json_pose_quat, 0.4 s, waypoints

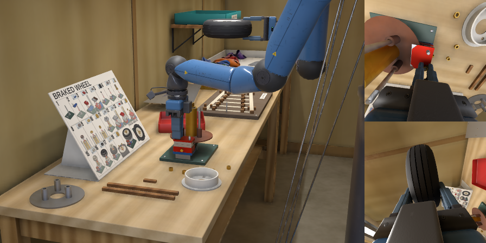R 334 -493 402, 100 5 0, 0 0 -100, 68. L 506 40 95, 0 0 -100, 9 100 0, 12. Camera 179 1456 556, 21 -94 -28, -98 -21 -1
{"right": {"position": [0.334, -0.493, 0.402], "rotation": [0.512, -0.514, 0.487, -0.487], "gripper": 0.068}, "left": {"position": [0.506, 0.040, 0.095], "rotation": [0.000, -0.046, -0.999, -0.002], "gripper": 0.012}}

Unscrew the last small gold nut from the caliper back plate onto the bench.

{"right": {"position": [0.334, -0.492, 0.404], "rotation": [0.518, -0.507, 0.480, -0.494], "gripper": 0.058}, "left": {"position": [0.506, 0.041, 0.096], "rotation": [0.000, 0.334, -0.943, 0.001], "gripper": 0.000}}
